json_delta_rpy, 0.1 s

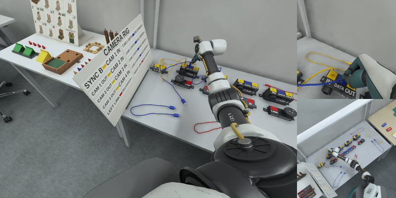R 563 -643 883, 27 22 -94, 64 -77 0, 0, tips 9 46 121, 19 41 122, 6 44 71, -10 41 63, -21 39 57. Base. Head -29 50. Camera 87 -42 1403, 52 -31 -80, -48 -88 3

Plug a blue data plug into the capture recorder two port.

{"arm": {"position": {"x": 0.2, "y": 0.0, "z": -5.6}, "thumb": {"thumb_x": -0.4, "thumb_y": -1.9, "thumb_z": 2.0}, "index": {"index_x": -0.5, "index_y": 2.2, "index_z": 2.1}, "middle": {"middle_x": 0.0, "middle_y": 0.0, "middle_z": -0.9}, "ring": {"ring_x": 0.0, "ring_y": -0.1, "ring_z": -1.0}}}
